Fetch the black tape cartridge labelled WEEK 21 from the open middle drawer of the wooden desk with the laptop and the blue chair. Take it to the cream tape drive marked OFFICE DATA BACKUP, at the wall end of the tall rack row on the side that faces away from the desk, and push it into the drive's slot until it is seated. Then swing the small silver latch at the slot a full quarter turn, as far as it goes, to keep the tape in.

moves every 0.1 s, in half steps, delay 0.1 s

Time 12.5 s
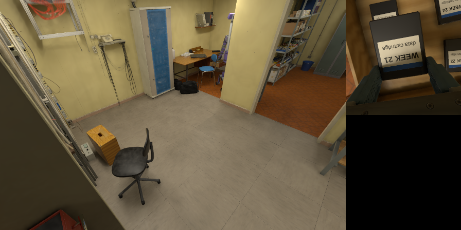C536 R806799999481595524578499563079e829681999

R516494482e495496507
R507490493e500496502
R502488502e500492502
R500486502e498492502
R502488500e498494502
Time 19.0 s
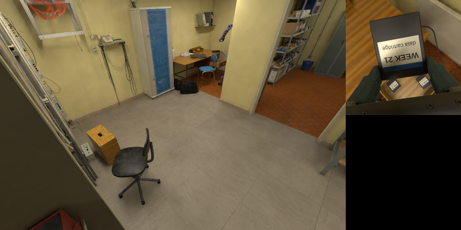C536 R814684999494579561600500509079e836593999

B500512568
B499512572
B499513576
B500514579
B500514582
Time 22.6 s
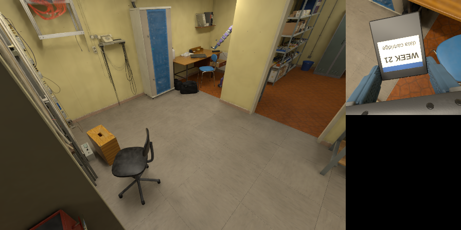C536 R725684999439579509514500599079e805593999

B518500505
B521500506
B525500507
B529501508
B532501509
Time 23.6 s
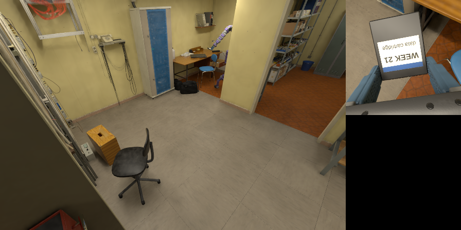C536 R700684999439579505509500600079e780593999

B551501515
B554501515
B556502515
B559502516
B561501517
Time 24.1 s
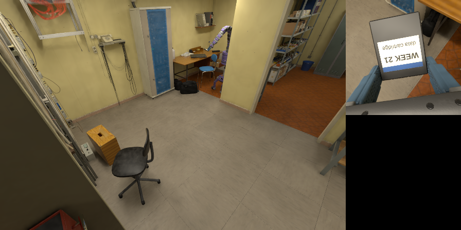C536 R678684999438579502503500600079e757593999

B563501518
B565501519
B568502519
B570502519
B571502520
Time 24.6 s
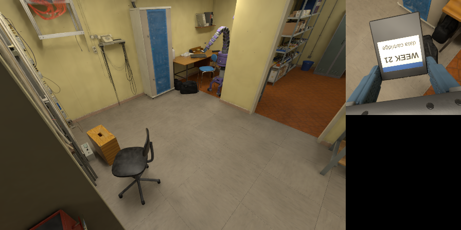C536 R649684999438579497496500600079e724593999

B572502521
B573502521
B575502521
B576502521
B576502521
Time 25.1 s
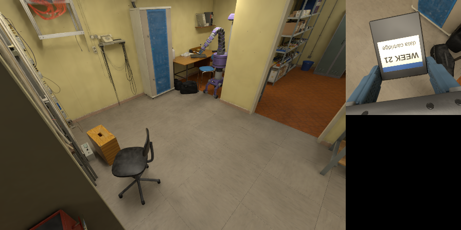C536 R625684999439579493489500599079e701593999

B576502521
B577502522
B578502522
B578502522
B577502521
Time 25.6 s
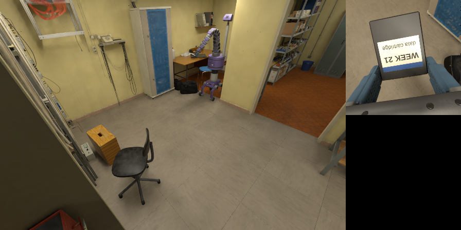C536 R599684974440579488481500598079e673593999

B576502521
B576502521
B576502521
B575502521
B573502521
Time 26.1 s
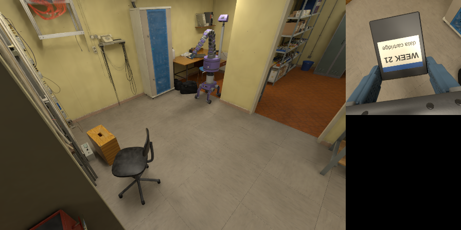C536 R576684935441579483473500596079e647593971

B572502521
B571502520
B569502519
B567502519
B565501518
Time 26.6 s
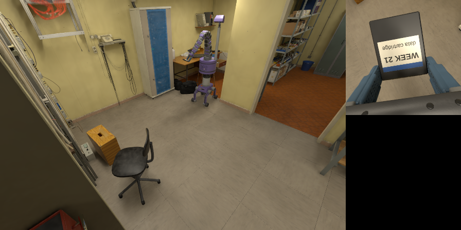C536 R557684897442579479466500594079e626593939

B563501518
B561501517
B559502516
B556502516
B553501515
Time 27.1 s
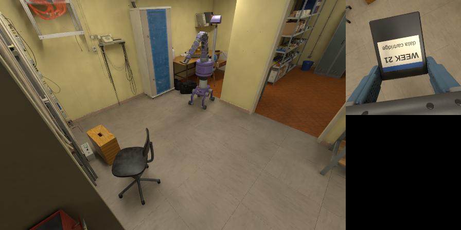C536 R542684861444579475459500591079e607593904

B551501514
B548501513
B545501513
B541501512
B538501511
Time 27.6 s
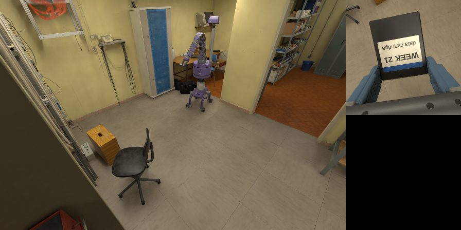C536 R533684834445579472454500589079e596593881

B535500510
B532500509
B528500508
B524500507
B521500506
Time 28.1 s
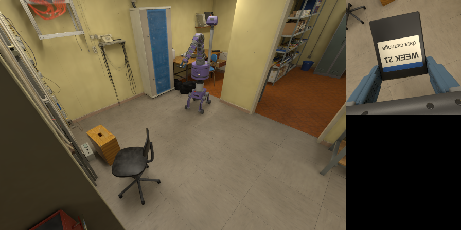C536 R528684817446579470452500587079e590593868

B518501505
B514501503
B510500502
B506500502
hold
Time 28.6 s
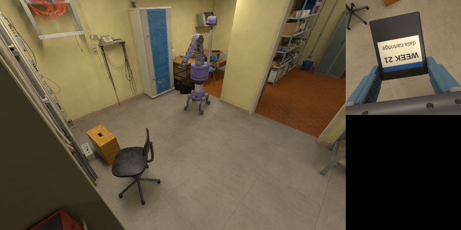C536 R526684808447579469450500587079e587593860

B504498503
B512495508
B521492515
B530489521
B538487526
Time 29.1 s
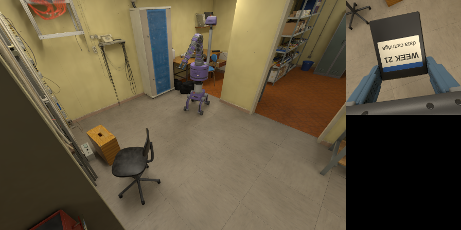C536 R525684802447579468448500585079e584593856

B546485531
B552483535
B557481539
B561480542
B565479544
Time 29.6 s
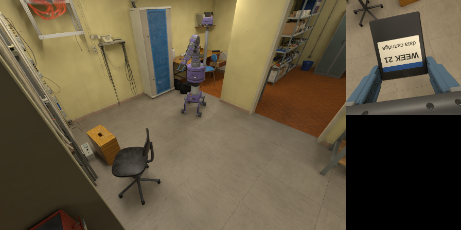C536 R521684774452579462438500579079e573593834

B567478546
B567478546
B566479545
B564480544
B561480542
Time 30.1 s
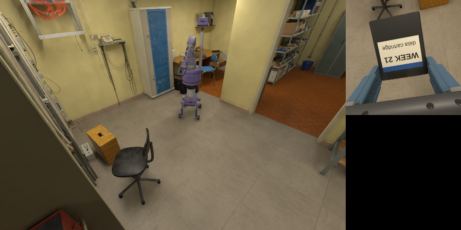C536 R521684733459579454426500567079e563593801

B556481538
B550483534
B544485530
B537487526
B529490520
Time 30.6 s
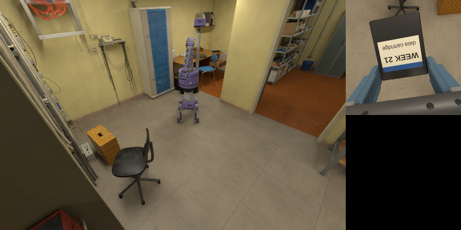C536 R526684700466579449417500556079e558593774

B520493514
B511496507
hold
B503500500
B507501500
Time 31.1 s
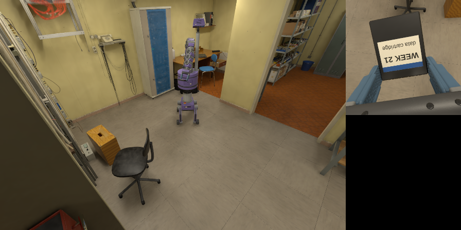C536 R529684690468579447415500552079e557592764

B512501500
B516500500
B520500500
B524500500
B528501499
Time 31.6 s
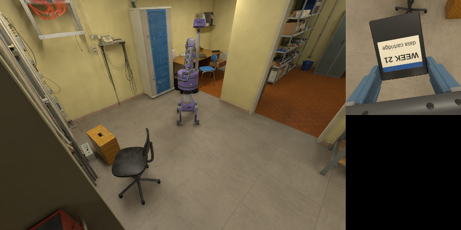C536 R529684683468579447415500552079e557593758

B532501499
B536501500
B540501500
B543502499
B546502499
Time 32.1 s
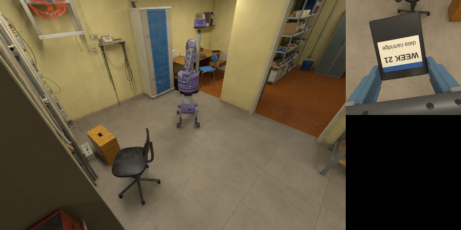C536 R529684665468579447415500553079e557593740

B550501500
B553501500
B556501499
B559502499
B562502499
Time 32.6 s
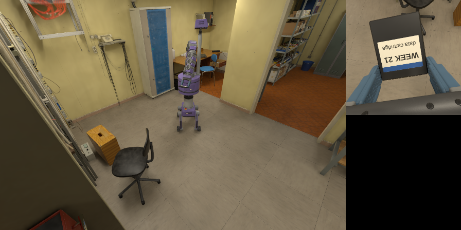C536 R528684638468579448415500553079e557593713

B564502499
B566502499
B568502499
B570502499
B572502499
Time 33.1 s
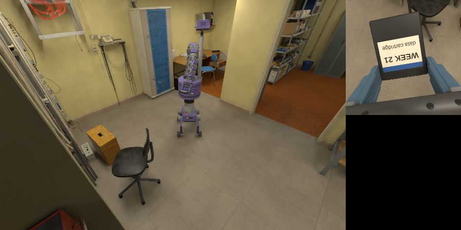C536 R527684600467579448415500553079e556593670

B573502500
B574502500
B575502499
B576502499
B577502499
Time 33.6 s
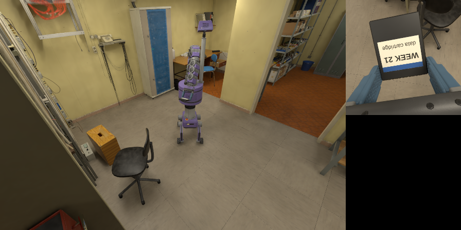C536 R527684564467579448415500553079e556593638

B577502499
B577502499
B577502499
B576502499
B575502499
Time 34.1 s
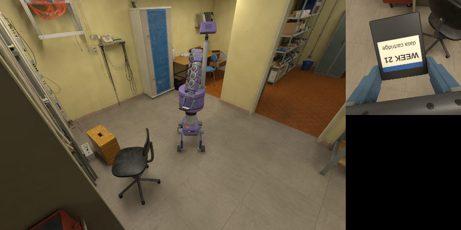C536 R525684518467579448416500554079e554593589

B575502499
B574502499
B572502499
B570502499
B569502499
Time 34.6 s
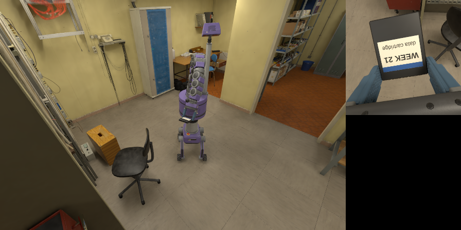C536 R524684483467579448416500554079e554593557

B567502499
B565502500
B563502500
B560502499
B557502499
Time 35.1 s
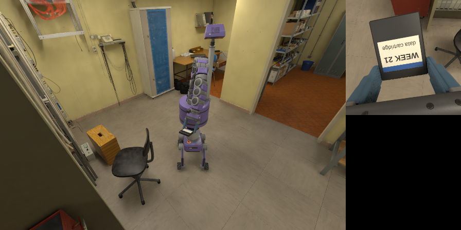C536 R523684447467579448416500554079e553593521

B554502499
B551501499
B548501500
B545501500
B541501499
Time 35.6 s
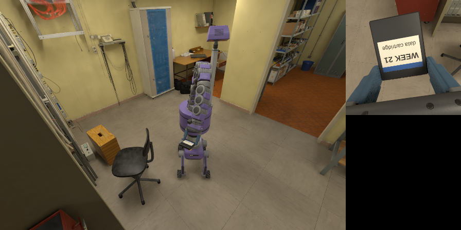C536 R522684418467579448416500554079e552593493

B537501499
B533501500
B530501500
B526501500
B522501500
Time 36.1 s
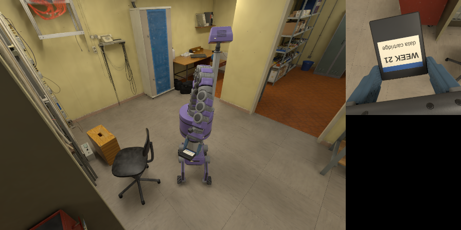C536 R521684399467579448416500554079e551593473

B517501500
B513500499
B509500499
B506500500
hold
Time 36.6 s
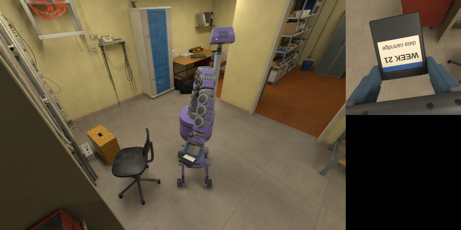C536 R521684390466579448416500555079e551593464

B503500500
B507500500
B512500500
B516501500
B520501500
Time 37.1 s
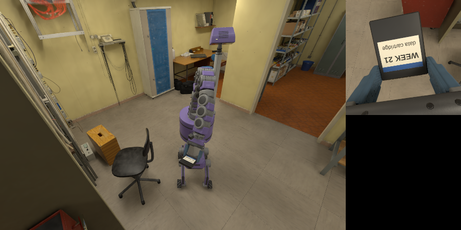C536 R521684387466579448416500555079e551593461

B524501500
B528501500
B533501499
B536501499
B540501500
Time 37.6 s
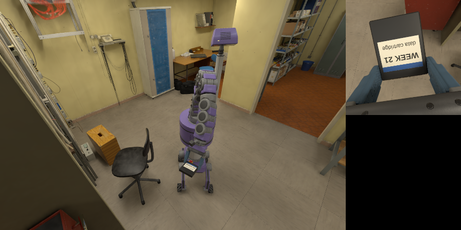C536 R520684373466579448416500555079e551593447

B543501500
B547501500
B550501500
B553501500
B556502499
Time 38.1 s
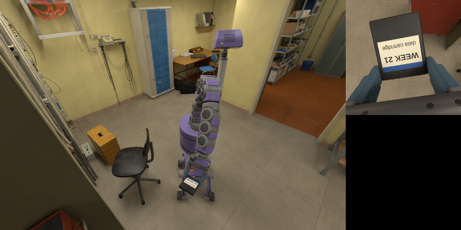C536 R519684349466579448416500555079e550593423

B559502499
B562502499
B564502500
B566502500
B568502499
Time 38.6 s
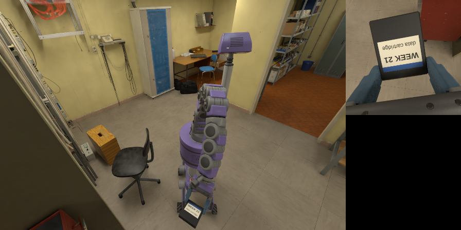C536 R518684317466579448416500555079e549593391

B570502499
B572502500
B574502500
B575502499
B575502499
